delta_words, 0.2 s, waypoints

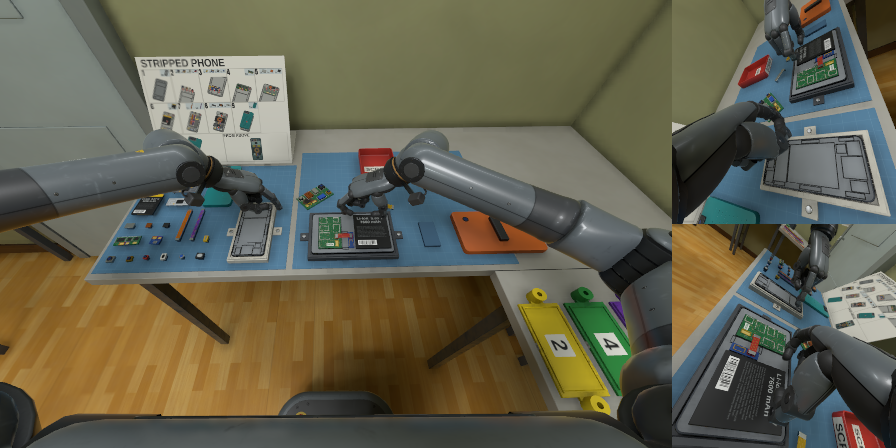R 65 492 421, -2 100 0, -97 -1 24, 26, tips 17 17 107, 27 75 109, 6 44 75, -13 40 67. L -205 477 415, -5 100 -3, -84 -6 -54, 0, tips 35 -77 95, 30 -110 121, 6 -40 65, -13 -38 59. Base. Head 0 52. Camera 1339, 0 78 62, 100 0 0

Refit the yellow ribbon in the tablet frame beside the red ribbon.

R right 37 down 4 away 35 cw 4 open 1t500499500i500500500m500500500r500500500 L right 1 down 1 away 1t500500500i500501500m500500501r500500500 B500500500 E500499
